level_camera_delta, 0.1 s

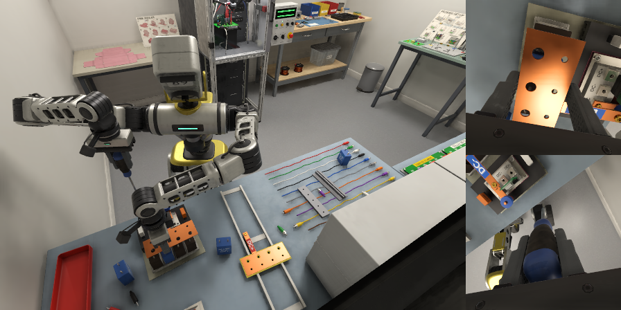R -344 509 489, 0 100 0, -100 0 -6, 29. L -216 680 322, 0 100 0, -47 0 88, 58. Base. Camera 807, 0 69 72, 100 0 0

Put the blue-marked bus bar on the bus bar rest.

R500500500500500500471 L528480517500502500490 B500500500
